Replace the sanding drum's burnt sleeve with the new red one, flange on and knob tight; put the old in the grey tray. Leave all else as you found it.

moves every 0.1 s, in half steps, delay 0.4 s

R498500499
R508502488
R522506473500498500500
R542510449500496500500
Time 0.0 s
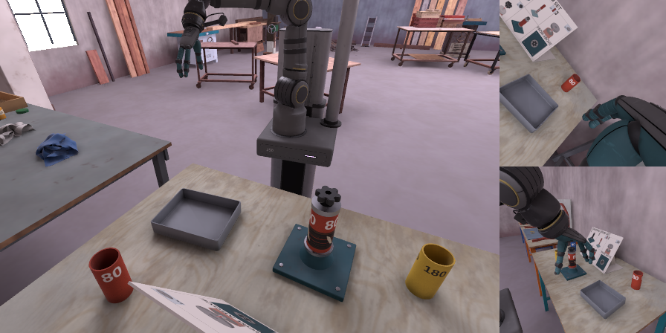C533 R457543453500600500467500406081t513490603i518589604m503590605e537507500

R560516431500494500500
R574518416500494500500
R581520411500492500500
R583520407500492500500
R583522407500492500500
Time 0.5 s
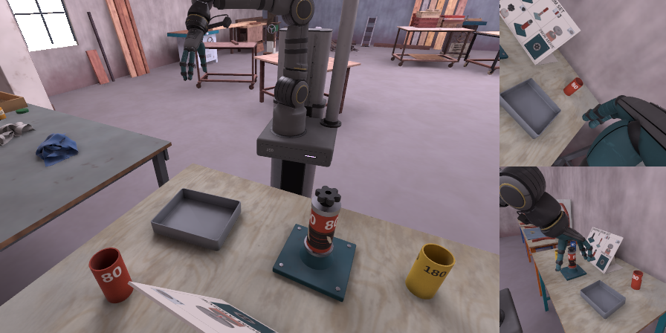C533 R462544448500600500468500405081t513490603i518589604m503590605e539507501

R582522404500492500500
R582522404498492499500
R583522407498492499500
R583522407498492499500
R583522407500492500500
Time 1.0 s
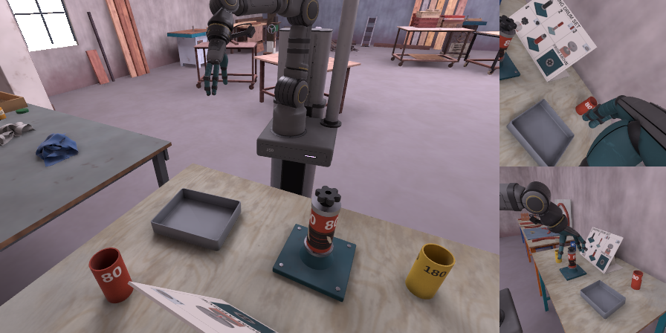C533 R478548429499600500473500404081t513490603i518589604m503590605e543507504

R581520406500492500500
R583522407498494499500
R583520407498492499500
R583522407498492499500
R581522406498492499500
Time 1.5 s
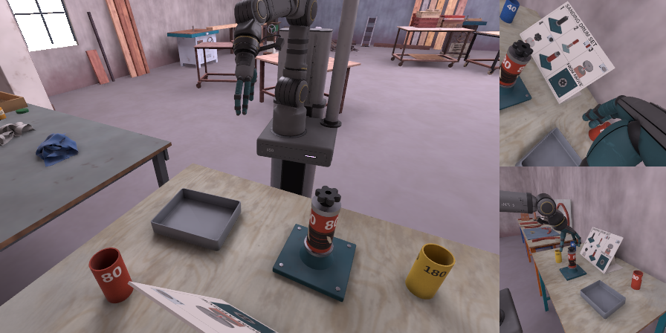C533 R498553408499600500479500402081t513490603i518589604m503590605e541507500

R581522406498492499500
R583520407498492499500
R580520408498492499500
R576520412500494500500
R565518425500494500500
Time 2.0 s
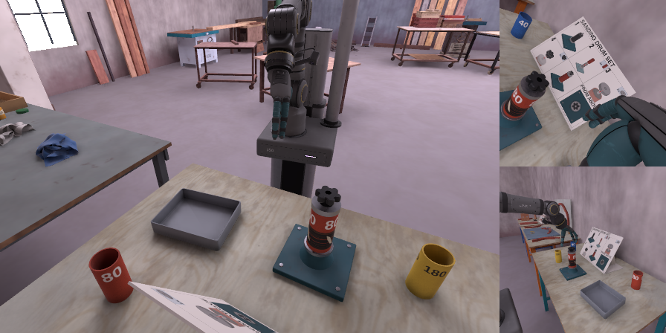C533 R517558386499600501485500401081t513490603i518589604m503590605e536507489

R550514444
R528508465
hold
R500500496
hold
